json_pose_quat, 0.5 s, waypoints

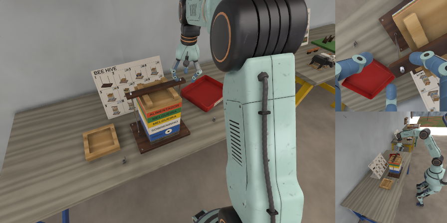R 496 -217 1107, 0 -1 -100, 94 33 0, 62, tips 0 -39 147, 34 20 147, -33 20 147. Base. Camera 39 167 1521, 57 -37 -74, -54 -84 0
{"arm": {"position": [0.496, -0.217, 1.107], "rotation": [0.003, 0.579, 0.815, -0.001], "gripper": 0.062, "thumb": [0.000, -0.039, 0.147], "index": [0.034, 0.020, 0.147], "middle": [-0.033, 0.020, 0.147]}, "base": [0.000, 0.000, 0.000]}

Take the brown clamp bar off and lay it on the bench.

{"arm": {"position": [0.552, -0.098, 1.114], "rotation": [0.001, 0.754, 0.657, 0.002], "gripper": 0.061, "thumb": [0.000, -0.040, 0.147], "index": [0.034, 0.019, 0.147]}}
